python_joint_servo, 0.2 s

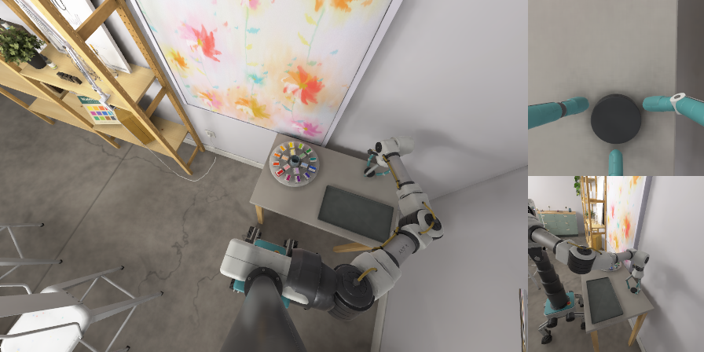R joints 64 45 -75 69 74 -79 59, 651 -407 21, 0 0 -100, 81 -59 0, 65, tips 0 -39 199, 34 19 199, -34 19 199. Torso joints 429. Base. Camera 37 7 1128, 34 12 -93, 31 -95 -1
arm.servo_j([1.112, 0.780, -1.317, 1.202, 1.287, -1.376, 1.037])
arm.gripper.move(0.065)
arm.move_thumb(0.000, -0.039, 0.199)
arm.move_index(0.034, 0.019, 0.199)
arm.move_middle(-0.034, 0.019, 0.199)
torso.move(0.429)
base.move(0.000, 0.000, 0.000)

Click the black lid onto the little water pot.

arm.servo_j([1.104, 0.773, -1.318, 1.189, 1.283, -1.365, 1.032])
